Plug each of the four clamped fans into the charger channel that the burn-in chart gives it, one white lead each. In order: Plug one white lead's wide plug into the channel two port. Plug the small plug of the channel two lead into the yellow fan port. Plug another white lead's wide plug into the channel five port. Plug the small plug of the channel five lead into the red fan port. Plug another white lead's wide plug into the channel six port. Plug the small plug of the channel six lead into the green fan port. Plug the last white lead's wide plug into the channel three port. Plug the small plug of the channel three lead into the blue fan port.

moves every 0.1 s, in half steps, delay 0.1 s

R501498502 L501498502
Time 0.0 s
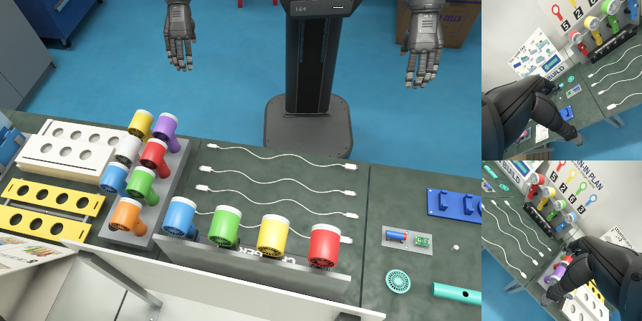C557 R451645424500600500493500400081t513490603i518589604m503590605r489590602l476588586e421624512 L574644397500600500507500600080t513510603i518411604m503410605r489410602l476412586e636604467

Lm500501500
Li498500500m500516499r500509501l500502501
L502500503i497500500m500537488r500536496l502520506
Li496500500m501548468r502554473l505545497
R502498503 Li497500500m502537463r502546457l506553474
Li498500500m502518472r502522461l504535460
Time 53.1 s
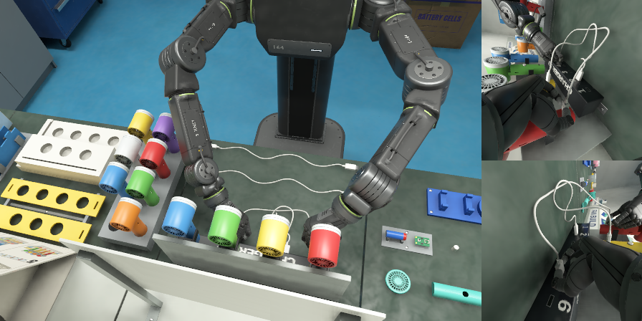C557 R470721330482577439596502474006t515526591i515551592m506538552r492536547l482536543e444650424 L521698314495579439596487476004t518474591i516454592m506462553r492463547l481465543e586655393

R498500504t500501500i500499500e491496504
R499500508t500499500i499501500e486496505
R501500512t500498500i498502500e484500505
R505502519500498500500t500497500i499502499
R507502530499496498500t500496500i500502499
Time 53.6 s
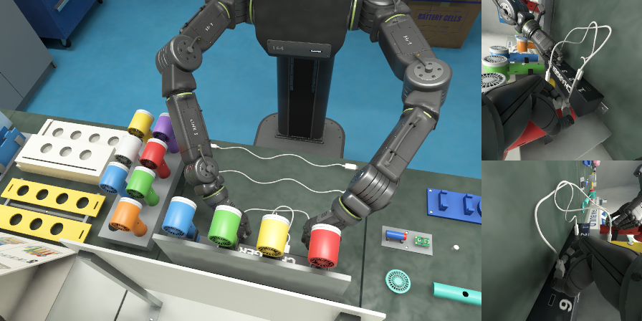C557 R470721331481577439596502473009t515525591i515553593m506538552r492536547l482536543e443649425 L521699313495579439596487476003t519474591i515454592m506462553r492463547l481465543e586655393

R509502536498496497500i499505499m500499504r500500501l500498502
R508504534498496497500t499498500m500499505r500498505l500499502
Ri499502500r500499504l501498505
R504502512t499500500m500500505l500499503
Rm500500505r500500502l501498503
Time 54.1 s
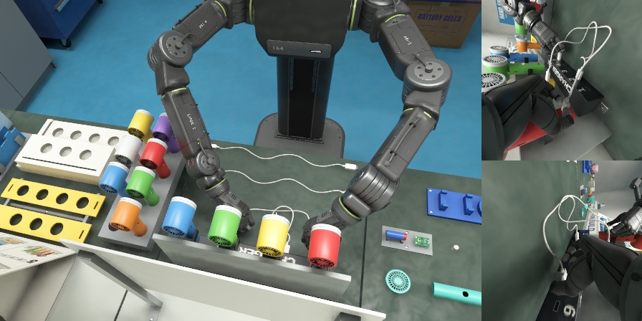C557 R471721336483576438597501475014t515521591i514558591m506537557r492535551l482534546e437648428 L521699313495579439596487476003t518474591i515454592m506462553r492463547l481465543e586655393

Rl500499502
Rm500499503r500500502
Rr500500502
Rl500500501
hold
R502500499r500500501
hold
Rr500499501
Lt499479485i507527476
hold
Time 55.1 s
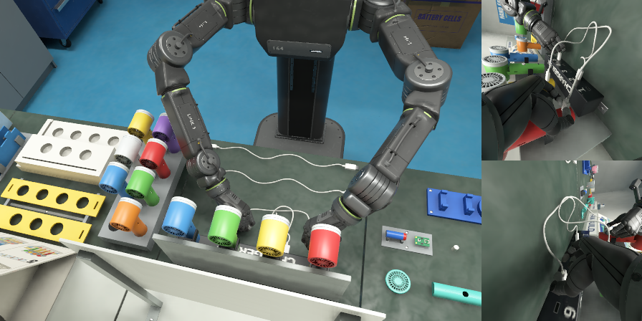C557 R472722337484576438597501475013t514521591i514557592m506536562r492534555l482532549e437648428 L521699313495579439596487476003t518474591i515454592m506462553r492463547l481465543e586655393

hold
R499502498t500505500i500495500
R498502497
R498502494
Ri501495500
R499500496t500501500i500495500
R499500496t500501500
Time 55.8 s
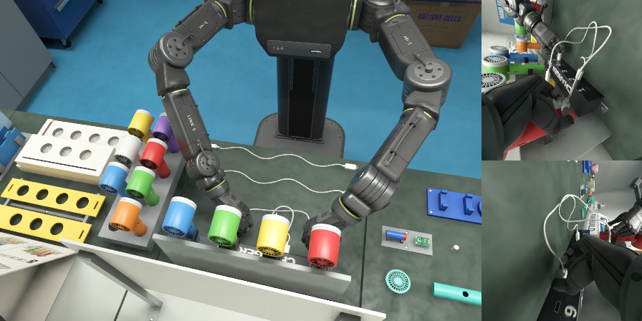C557 R471722336484576438597501475005t514526591i515551592m506536562r492533555l482532549e437649428 L521699313495579439596487476003t518474591i515454592m506462553r492463547l481465543e586655393

R498500494t500502500i500498500
R500500493t500503500
R497500490t500504500
R498500487t501503498i501495498m500500499
R496500485t500501500i500499500m499500500
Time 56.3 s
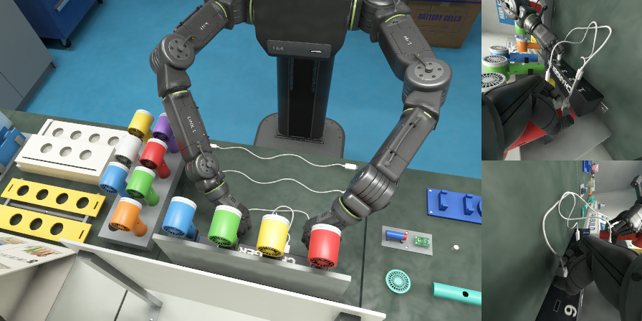C557 R471722334484577438597501475000t514530591i515548592m506536562r492533555l482532549e438650427 L521699313495579439596487476003t518474591i515453592m506462553r492463547l481465543e586655393

R498500487t500501500
R495500484i499502501
R493500480i500503501
R493500480t498500501i499503502
hold
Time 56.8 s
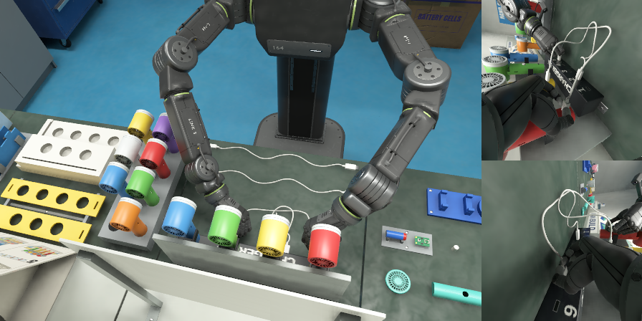C557 R471722333484577438597501476000t517532589i516546589m505536562r492533555l482532549e439651426 L521699313495579438596487476003t518474591i515453593m506462553r492463547l481465543e586655393

Rt498501500i499501502
Rt498505498i500497500m501500498r500500498l501501499
Rt499508496i501494498m501500497l501501498
Rt499508496i501493498r500500497
Rm500500497l501500498
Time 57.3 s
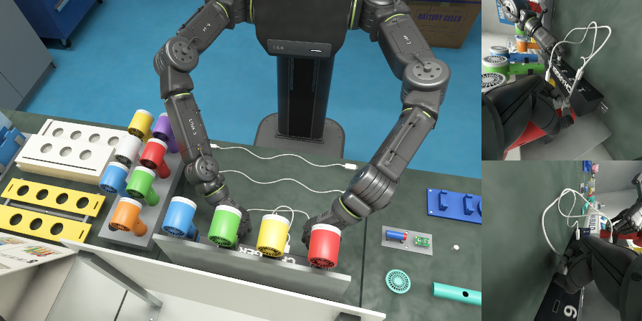C557 R471722333484577438597501476000t517534588i517545588m506536560r492534554l482533548e440652426 L521699313495579439596487476003t518474591i515453593m506462553r492463547l481465543e586655393

Rm500500497r500500498l500500498
Rr500500498
R494498489t498504499i500496500 L503502498
R496500495t497494504i499505503m500500502r500500501l500500501 L503502500
R498498501t497481504i498518504m500500505l500500503 L508496517500498500500
R500498507t497477503i497523504 L515486546498496501500
R502488513t496475502i497525503r500500502l500500503 L524480577498488504500e596450527
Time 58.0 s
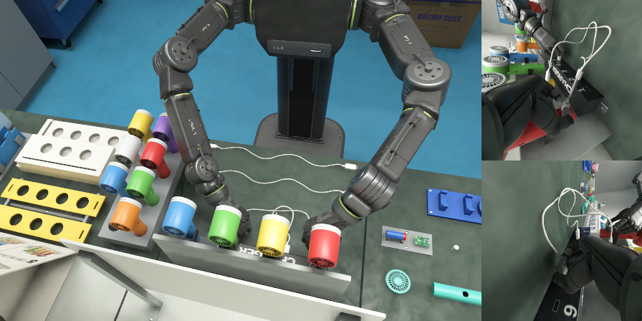C557 R471722333484576438597500476000t518532589i517548588m506536559r492533552l482533547e439651426 L521699313495579438596487477003t518474591i515453593m506462553r492463547l481465543e587655393

R508478524t495485499i496514500 L531472607496476511500i508527474e607424539
R509458531t498496499i498504499r500500502 L536468623495466516500
R506454531i499499500 L533476623497460520500e583418553
R503454528500502500500i500498500r500500501 L528494599499458518500e564452542
R505454529500504500500t500501500 L524514562499456516500e543490523
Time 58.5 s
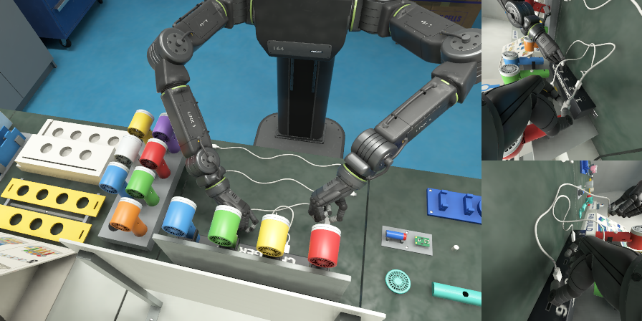C557 R472718336484576437597501475032t513509591i513570591m506536562r492533555l482533550e437645429 L527694331501576435600493494003t517473591i515453594m506462553r492463547l481465543e606640401

R508456534500510500500i500499500 L524532522500454510500
R510460540500514500500 L524544489499454506500
R511468542500520500500 L524550472500452503500
R511474542502522499500 L522552463498452501500t501481486i507525477
R512478539500522500500 L524554462498452501500t501479484i507527474
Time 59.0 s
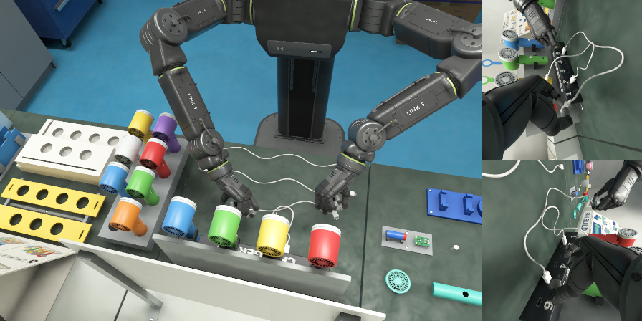C557 R473709343479576438595500469030t513510591i513569591m506536562r492533555l482533550e436634433 L533700335516577438597500525003t517474591i515454593m506462553r492463547l481465543e611643402

R511478537500520500500e510462513 L524556459498452501500t501479484i507526475
R508480534500518500500e507470512 L524560462500454500500t501479484
R507484532500518500500e506474511 L520568467500460500500
R506486528500516500500e509478508 L515574476499470498500
R505488524500514500500e510480507 L509574488
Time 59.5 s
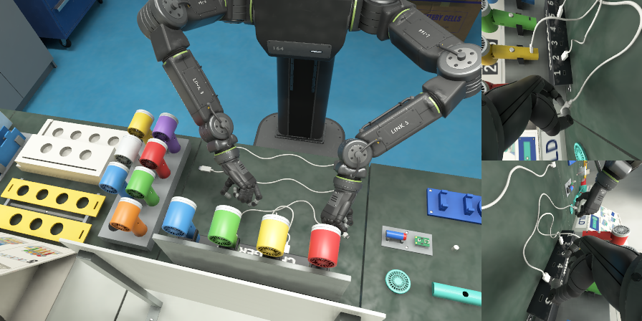C557 R475705350471576442590500455030t513510591i513569591m506536562r492533555l482533550e437626436 L538712327535577447584500555003t518474591i515454593m506462553r492463547l481465543e604652398

R506488521501510502500e509484506 L505568496
R505490519503508500500e510486503 L501554502
R502492513500506500500e508490501 L500538503500500500500t500482487i506524479
R502496509500504500500e507494500 Lt500487491i505521484m500500499r500500499l500500499
Lt500491493i504518487
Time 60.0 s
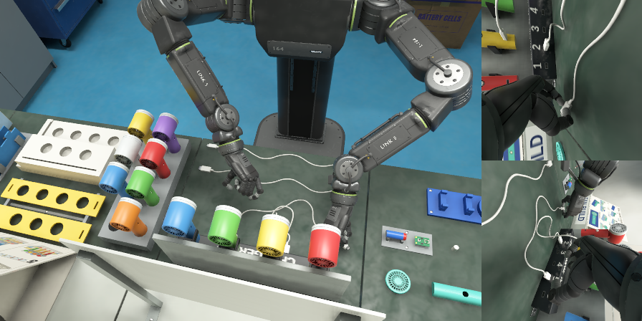C557 R476703354466576445586501449030t513510591i513569591m506536562r492533555l482533550e439622438 L540724325539576449579500561003t517474592i515454593m506462553r492463547l481465543e601659396

Lt501488492i505520484
Lt502486490i506522481
Lt502483489i506524479m500500501
L499504506t503481488i507525477l501500501
Lt503478486i508526474
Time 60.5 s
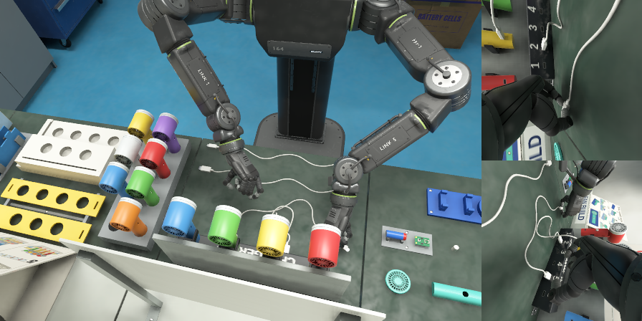C557 R476703354466576445585501448030t513510591i513569591m506536562r492533555l482533550e439622438 L540726325539576449579500561004t516474591i515454594m506462552r492463546l481465542e600660396

R500498503
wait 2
R500498503 Lt502488494i504516489
Lt500501500i500501500
Li500499500
Lt500502500i500498500
Lt501503500i500498500
Lt501503500i500497500
